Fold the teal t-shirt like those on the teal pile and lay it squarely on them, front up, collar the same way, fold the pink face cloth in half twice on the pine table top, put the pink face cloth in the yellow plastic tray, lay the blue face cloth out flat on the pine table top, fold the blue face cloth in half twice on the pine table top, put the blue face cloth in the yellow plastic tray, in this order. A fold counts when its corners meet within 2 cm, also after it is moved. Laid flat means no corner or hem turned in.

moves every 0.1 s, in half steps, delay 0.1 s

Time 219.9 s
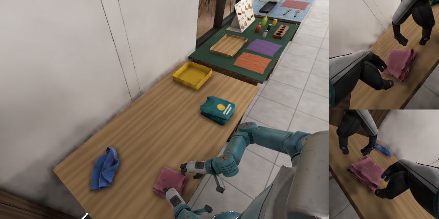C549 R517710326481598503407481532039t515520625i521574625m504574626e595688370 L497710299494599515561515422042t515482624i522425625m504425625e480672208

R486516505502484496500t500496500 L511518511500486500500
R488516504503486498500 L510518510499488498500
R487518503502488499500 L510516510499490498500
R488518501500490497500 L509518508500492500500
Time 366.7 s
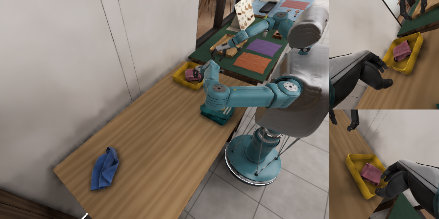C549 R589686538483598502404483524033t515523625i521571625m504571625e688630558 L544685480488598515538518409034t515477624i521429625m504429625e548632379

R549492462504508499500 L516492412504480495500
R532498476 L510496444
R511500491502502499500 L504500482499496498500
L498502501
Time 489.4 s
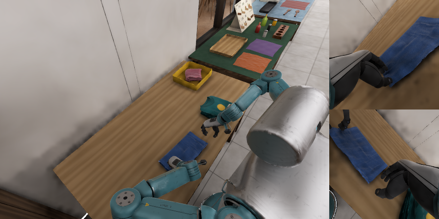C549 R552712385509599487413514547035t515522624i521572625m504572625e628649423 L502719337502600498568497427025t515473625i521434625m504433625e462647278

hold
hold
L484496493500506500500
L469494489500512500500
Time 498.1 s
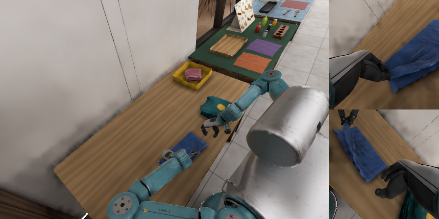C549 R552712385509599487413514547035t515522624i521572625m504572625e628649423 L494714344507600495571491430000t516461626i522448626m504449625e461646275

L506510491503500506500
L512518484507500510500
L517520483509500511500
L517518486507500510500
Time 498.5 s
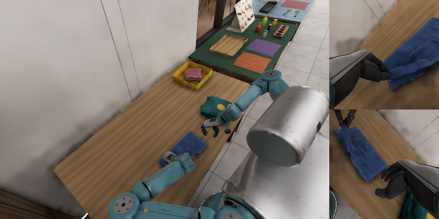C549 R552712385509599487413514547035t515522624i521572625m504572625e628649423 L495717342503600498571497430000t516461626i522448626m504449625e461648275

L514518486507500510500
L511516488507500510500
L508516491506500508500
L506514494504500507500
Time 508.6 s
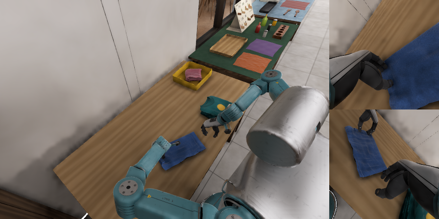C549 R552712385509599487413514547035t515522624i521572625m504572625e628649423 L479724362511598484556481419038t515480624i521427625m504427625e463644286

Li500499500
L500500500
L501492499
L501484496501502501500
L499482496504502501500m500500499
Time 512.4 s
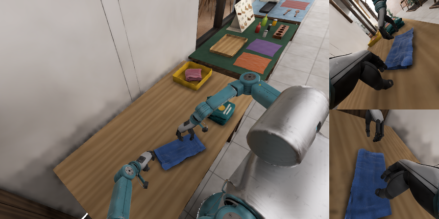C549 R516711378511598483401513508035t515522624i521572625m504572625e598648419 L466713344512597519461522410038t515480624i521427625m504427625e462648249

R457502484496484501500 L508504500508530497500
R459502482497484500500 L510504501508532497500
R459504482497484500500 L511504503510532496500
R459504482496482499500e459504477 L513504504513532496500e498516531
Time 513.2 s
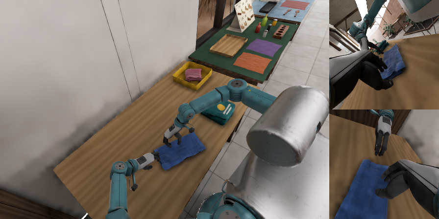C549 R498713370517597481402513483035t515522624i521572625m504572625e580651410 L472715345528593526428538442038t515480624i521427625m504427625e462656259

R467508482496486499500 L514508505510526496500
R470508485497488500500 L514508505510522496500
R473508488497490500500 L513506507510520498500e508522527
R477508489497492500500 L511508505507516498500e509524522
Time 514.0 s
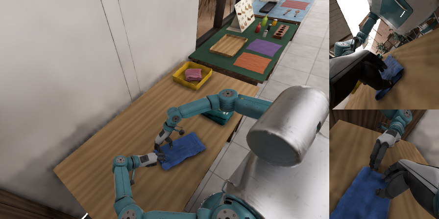C549 R487716364521596480406514468035t515522624i521572625m504572625e568657398 L477717348540588528417547471038t515480624i521427625m504427625e465666271

R496516493 L507508501
R496518496 L506508503
R497520497 L507508504
R499522496 L507508504
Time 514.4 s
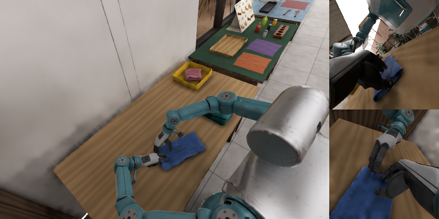C549 R486719363521596480407514467035t515522624i521572625m504572625e567658396 L479719348540587528417547471038t515480624i521427625m504427625e465667271

R500524494 L506510503
R499522496 L503510503
R499514499
hold
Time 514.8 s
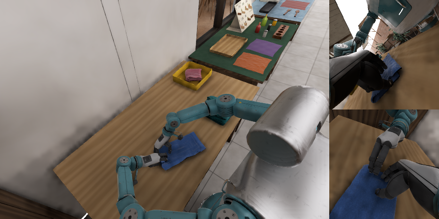C549 R486724362521596480407514467035t515522624i521572625m504572625e567661394 L480721349540587528417547471038t515480624i521427625m504427625e466668272

hold
Rm500501501 L503504500
L507506501
Rm500502501 L509506503
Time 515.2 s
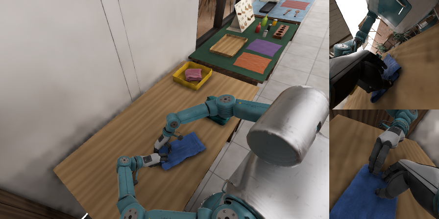C549 R486724362521596480406514467034t515522624i521571625m504571625e567662394 L481722349540587528417547471038t515480624i521427625m504427625e466668272

L507504501
L507504501
L509502503
L510500504
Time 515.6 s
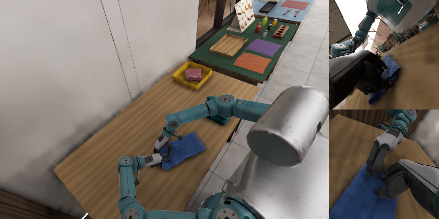C549 R486724362521596480406513467035t515522624i521571625m504571625e567662394 L482723350540588528417547471038t515480624i521427625m504427625e466669272

L509500506
Rm500503501 L507502504
L507504504
L506506503
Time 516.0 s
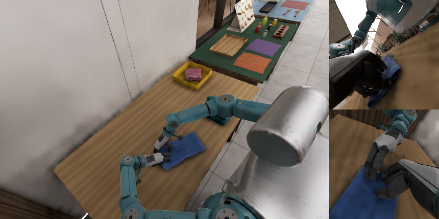C549 R486724362521596480406514467035t515522624i521571625m504572625e567661394 L484723351540587528417547471038t515480624i521427625m504427625e467669272

L501506501
hold
R500502500 L500504500
hold
Lt500501501
Rm501503501
R499502501
R499502504
R497502506m500503501 L501506501t501502500
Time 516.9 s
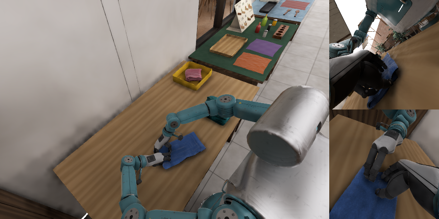C549 R486724362521596480406514467035t515522624i521571625m505572625e567662394 L484723351539588528417547471036t515478624i521427625m504427625e467669272

R494502509m499503501
R493502510 Lt501503500
R495502511 L501506499
R495502511
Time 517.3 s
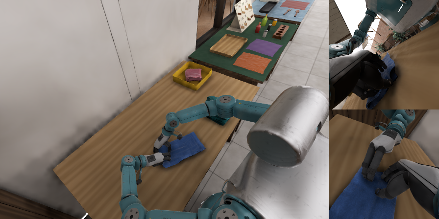C549 R485724364521596480407513467035t515522624i521571625m505572625e566662393 L485724351539588528417547471036t515478624i521427625m504427625e467669272

R493502513
R493502513m499502500
R495502511 Lt501503501
R495502511 Lt501504501
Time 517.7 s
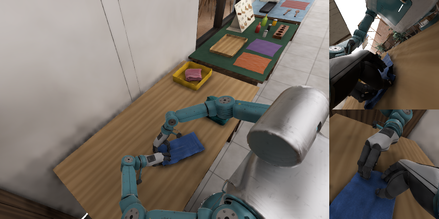C549 R484724366521596480407513467035t515522624i521571625m504573625e565662392 L485724351539588528416547471037t515478624i521427625m504427625e467669272

R495502511m499501501
R493502510
R493502510
R496502507
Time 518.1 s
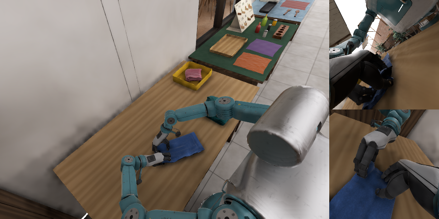C549 R483724368521596480406513467035t515522624i521572625m504572625e564662391 L485723351539588528416547471037t515479624i521427625m504427625e467669272

Lt501504501
Lt501505501
Rm500502501
L500506500
L500502500
L500496503
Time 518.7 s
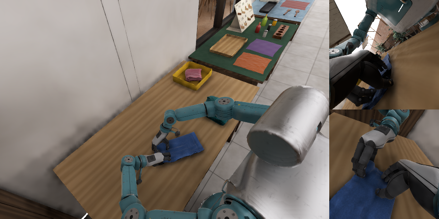C549 R482724368521596480406513467035t515522624i521572625m504572625e564662390 L485723351539588528416547471037t515479625i521427625m504427625e467669272

L497496511
L498498520t500503500
L496500524t499500499
L496502521t499499499
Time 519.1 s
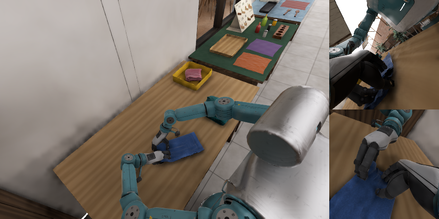C549 R482724368521596480406513467035t515522624i521572625m504572625e564662390 L484723354540588528417547471041t516483625i521427625m504427625e467669274

Rm500502500 L496506513t499497499
R500502503 L499508504
L500508500t500498500
L500508500
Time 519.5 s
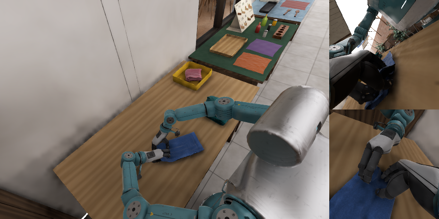C549 R482724369521596480406513467035t515522624i521572625m504572625e564662390 L484723356540587528417547471038t515480624i521427625m504427625e468670278

R499500504m500502501
R496500507
R494502509 Lt500502501
R494502509
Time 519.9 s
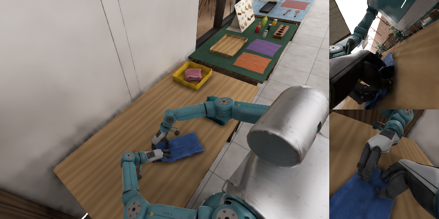C549 R482724370521596480406514467035t515522624i521572625m504573625e564662390 L484724356539588528416547471036t515478624i521427625m504427625e468670278

R494502509 Lt500503501
R494502509m500501501
R494502509
R494502509 Lt500504500
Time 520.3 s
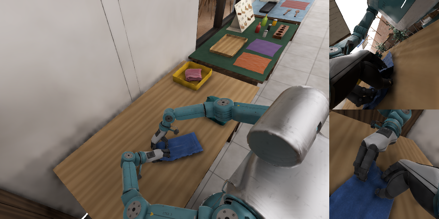C549 R481724371521596480406513467035t515522624i521572625m504572626e562662388 L484724356539588528416547471036t515478624i521427625m504427625e468670278

R494502509
R494502509m499501500
R496502510 Lt500505501
R497502509
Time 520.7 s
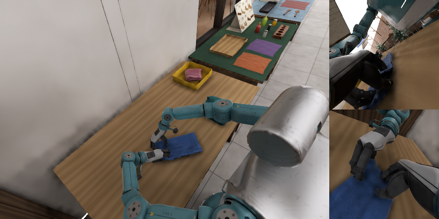C549 R480724373521596480406513467035t515522624i521572625m504572625e561661386 L484724356539588528416547471036t515478624i521427625m504427625e468670278

hold
R499502501 Lt500505501
L500508500
Lt500506501
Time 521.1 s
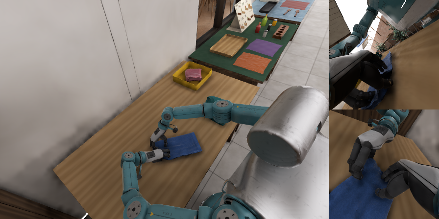C549 R479724374521596480406513467035t515522624i521572625m504572625e560661385 L484723356539588528416547471036t515478624i521427625m504427625e468670278

R499500501
R499494501 L501502501e497494500
R499488501 L501498501
R500484500 L500496500t499506500
R500482500 L499494499
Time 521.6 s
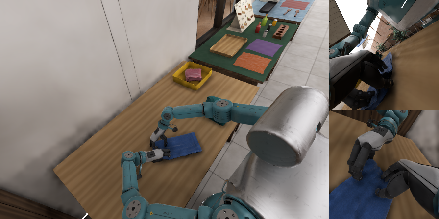C549 R479723374521596480406514467035t515522624i521572625m504573626e560661386 L484723356539588528416547471038t516480625i521427625m504427625e467669278

R503482500m500499500 L497494497
R506480500 L494496497t500498499
R513478501e516484529 L491498497t500496499
R518480501 L486500497t500496500
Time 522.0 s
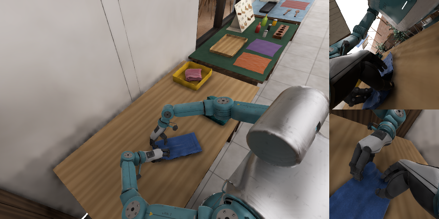C549 R480719374521596480406514467035t515522624i521572625m504572626e562659389 L483722356540588528417547471042t515484625i521427625m504427625e467669278

R521484501 L484500499t500497500
R523486502 L484500499
R524490504500500500500 L484500499
R527494504501500501500 L484498502
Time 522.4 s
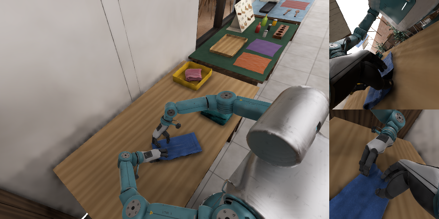C549 R484715374521596480406514467035t515522624i521572625m504572626e567656396 L480722356540587528417547471038t515480624i521427625m504427625e467669279

R530496504501502504500 L483498503
R533496504503504506500 L482498505
R537496505503504508500 L480498506
R540498505504504510500 L479496507
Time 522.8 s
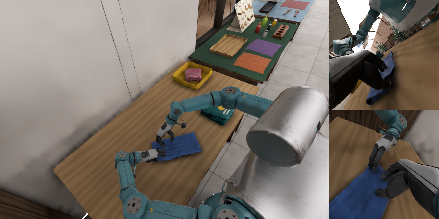C549 R490714375518597481406511469035t515522624i521572625m504572626e574656404 L477722356540587528417547471038t515480624i521427625m504427625e468668281

R543498505506506511500 L480496509
R543498505506506511500e550486534 L480496509
R528500502 L487498504
L496500501
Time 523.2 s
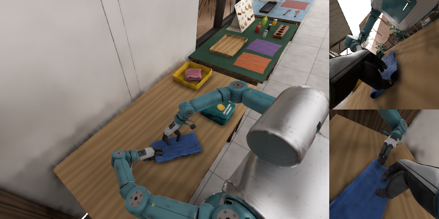C549 R499714376509598485404505473035t515522624i521572625m504572626e585654412 L472721358540587528417547471038t515480624i521427625m504427625e469668287

hold
hold
hold
R503500497 B501500500
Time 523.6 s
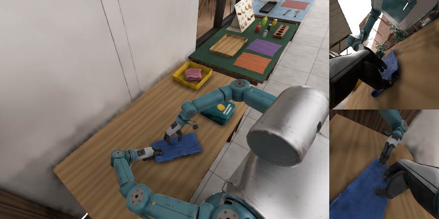C549 R500714376508599485404504474035t515522624i521572625m504572626e586654413 L472721358540587528417547471038t515480624i521427625m504427625e470668288

R506500494 B503500500
R507500493 B506500500
R510500490 B508500500
R514500486 B510500500
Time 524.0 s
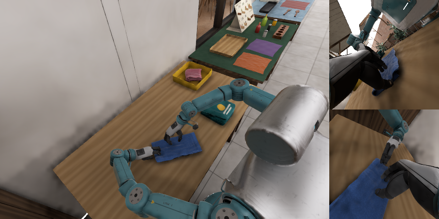C549 R500714376509599485404504473035t515522624i521572625m504572626e586653414 L470721359540587528417547471038t515480624i521427625m504427625e469668289

R517500483 B512500500
R518500481 B513500500
R519502480 B514500500
R522500477 B515500500
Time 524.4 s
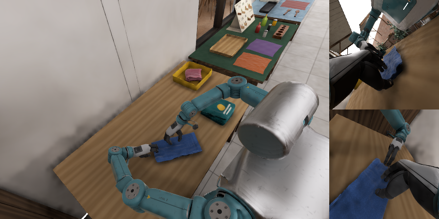C549 R500714376508599485404504474035t515522624i521572625m504572626e584653419 L467721363540587528417547471038t515480624i521427625m504427625e465668292

R522500477 B515500500
R521500478 B515500500
R521500478 B515500500
R519500480e507496504 B514500500
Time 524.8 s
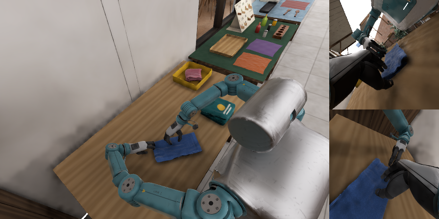C549 R500714376508599485404504474035t515522624i521572625m504572626e582653425 L462721368540587528417547471038t515480624i521427625m504427625e461668297

R518502481e504496504 B512500500
R517500483 B510500500
R514500486 B509500500
R510498490 B507500500
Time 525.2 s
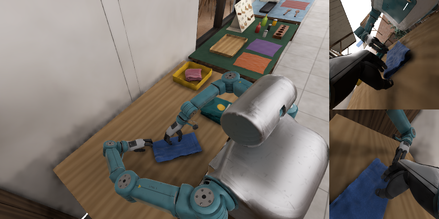C549 R500714376508599485404504474035t515522624i521572625m504572626e579653429 L458721372540587528417547471038t515480624i521427625m504427625e456668301

R506500494 B505500500
R504500496 L500500500
hold
hold
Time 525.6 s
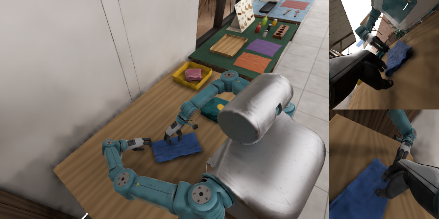C549 R500714376509598485404504473035t515522624i521572625m504572626e578653431 L457721373540587528417547471038t515480624i521427625m504427625e455668303

hold
hold
R524504498504502501500t500497500i500504500m500503500 L504500504496500499500
R547508495510502504500t500491500i500509500m500509500 L509500508491500497500
R554510496511502505500t500487500i500513500m500513500 L513502510491500497500
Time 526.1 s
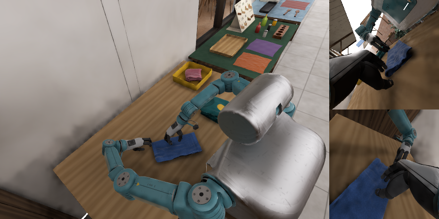C549 R502714376508599486404504474036t515521624i521572625m504573626e579653432 L457721373540588527417547470038t515480624i521427625m504427625e455668303

R551510496510502504500 L511502508491500497500e509508511
R547510495509502503500 L509502508493498496500
R542510496507502504500 L510502507494498497500
R535512498507502504500 L510502507496500499500
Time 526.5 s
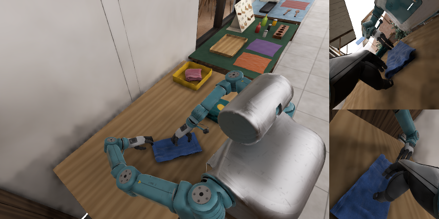C549 R513716375505600494403503476060t515509624i521585625m504585626e587656434 L460721375542588522418547467038t515480624i521427625m504427625e457669306

R531512497506500503500 L509502506496500499500
R523512497504500501500 L509502506496500499500
R516514498504500501500 L510502504
R511516500 L510502504
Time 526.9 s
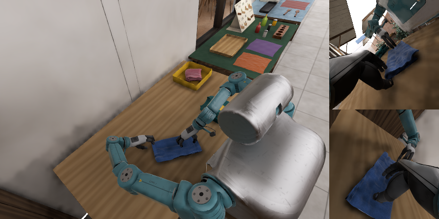C549 R519719375502600498403501477061t515509624i521585625m504585626e592658435 L462721376543588519419547465038t515480624i521427625m504427625e457669308

R508516500501500501500 L509502503
R506518500 L506504503
R503520500 L507504501
R501520501501500501500 L507502501
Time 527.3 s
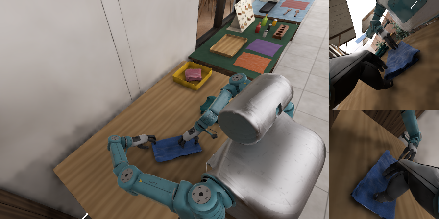C549 R521722375501600499403501477061t515509624i521585625m504585626e594661434 L464722377543588519419547465038t515480624i521427625m504427625e457670307

R503518500 L507502501
R503512500 L507502501
R501508499 L510502501
R500506500t500499500 L511502503
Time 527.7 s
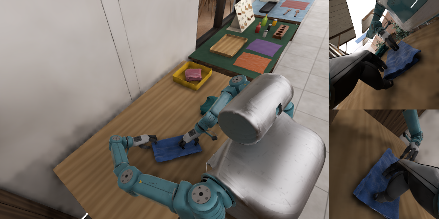C549 R521726375500600500403500477062t515509624i521585625m504586626e594664434 L465723377543588519419547465038t515480624i521427625m504427625e457670306

Rm501500500 L513502504
L513502504
L514502503
Rt501499500 L514500503
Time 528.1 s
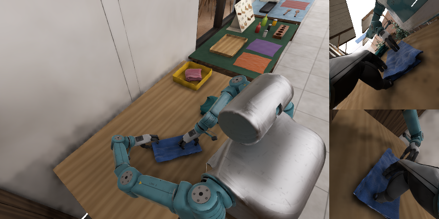C549 R521726375500600500403500477062t515508624i521585625m504585625e594664434 L468723378543588519419547465038t515480624i521427625m504427625e457671305

Ri501501500 L511500503
L510500504
L511500503
L511498503
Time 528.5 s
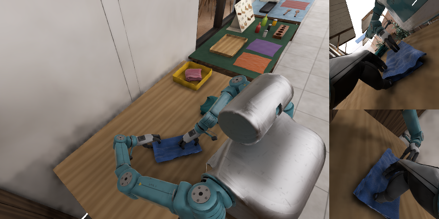C549 R521726375500600500403500477062t515508624i521585625m504585625e594664434 L471723378543588518419547465038t515480624i521427625m504427625e457671304

Ri500501500 L509498503
L506500503
Rt500499501m500501500
L500500500
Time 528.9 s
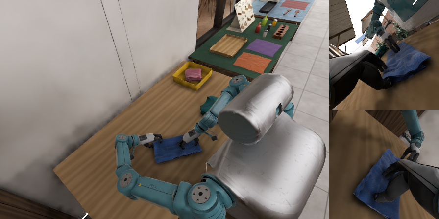C549 R521726375500600500403500477062t515508624i521585625m504585625e594664434 L472723379543588519419547465038t515480624i521427625m504427625e457672304

hold
hold
Rt500497500i499500500 L500498500
Rt500502500i500497500m500499500 L499496499
Rt500507499i500494500m500497500 L497494500
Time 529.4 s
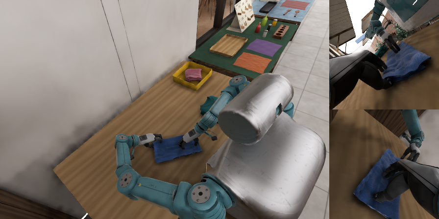C549 R521726375500600500403500477062t515508625i521585625m504585625e594664434 L473723379543588519419547465038t515480624i521427625m504427625e457672304

Rt501509499i500493500 L499494501
Ri500494500m500496500 L500494500
Ri500494500m500495500 L500494500
Rt500502500m500495500 L500492500
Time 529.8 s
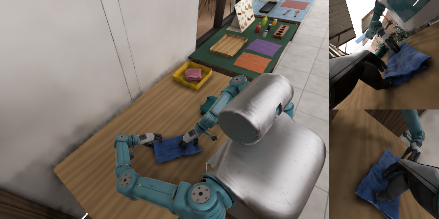C549 R521726375500600500403500477050t516515624i521580625m504582625e594664434 L472721379543588519419547465038t515480624i521427625m504427625e457671303

L501492501
Rm500497500
hold
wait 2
Rt499500500i500499500
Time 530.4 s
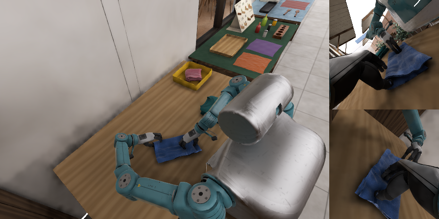C549 R521726375500600500403500477046t515516624i521577626m504577625e594664434 L472720379543588519419547465038t515480624i521427625m504427625e456671303

Rt500497500i500503500m500502500 L500502500
Rt500495500i500506500m500505500
Rt500494500i500507500m500506500 L501502501
Rt500494500i500507500m500506500 L503502500
Ri500505500m500505500 L503502500
